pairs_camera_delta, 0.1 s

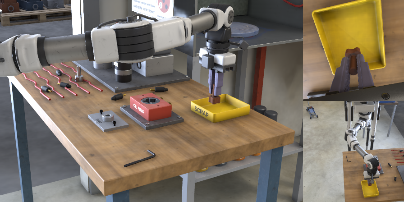R 190 -32 1358, -1 93 36, 53 31 -79, 13. Base. Camera 528, 1 -93 -36

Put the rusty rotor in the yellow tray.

position x=+0 y=+20 z=+8 grip=-13
